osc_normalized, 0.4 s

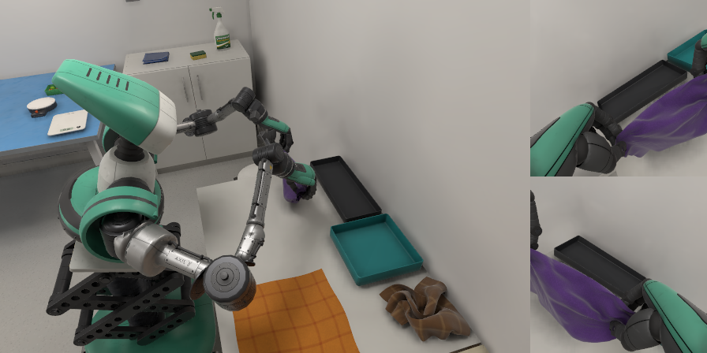R 583 -91 119, -1 17 -99, 100 6 0, 1, tips 16 42 122, 21 57 125, 4 57 125, -12 53 121, -28 56 109. L 578 95 137, -1 -18 -98, -100 5 0, 0, tips 16 -46 121, 20 -59 125, 5 -57 124, -12 -53 122, -27 -55 110. Base. Camera 333 -831 802, 15 77 -63, 97 -24 -5

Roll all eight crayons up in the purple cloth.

[0.327, -0.023, 0.038, 0.000, 0.000, 0.000, 1.00, 0.004, 0.024, -0.005, 0.002, -0.012, 0.001, 0.000, -0.007, -0.002, 0.000, 0.000, 0.000, 0.000, 0.000, 0.000, 0.323, -0.021, 0.044, 0.000, 0.000, 0.000, 1.00, 0.000, 0.000, 0.000, 0.000, 0.000, 0.000, 0.000, 0.000, 0.000, 0.000, 0.000, 0.000, 0.000, 0.000, 0.000, 0.000, 0.000, 0.000]
